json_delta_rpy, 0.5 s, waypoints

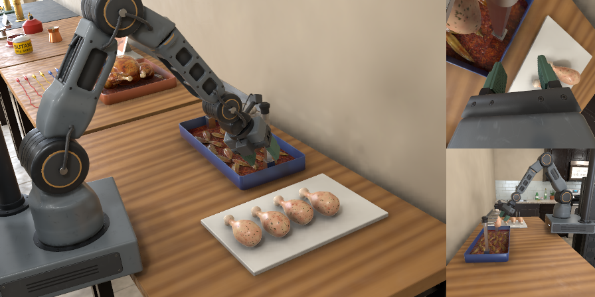R 540 100 105, 53 11 -84, 69 -64 35, 58. Base. Camera 91 -1060 734, 26 86 -44, 94 -33 -10

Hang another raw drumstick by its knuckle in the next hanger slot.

{"arm": {"position": {"x": 33.9, "y": -64.9, "z": -1.5}, "rotation": {"roll": -22.8, "pitch": 17.5, "yaw": 16.7}}, "base": {"forward": 0.2, "left": 0.0, "turn_left": 0.0}}
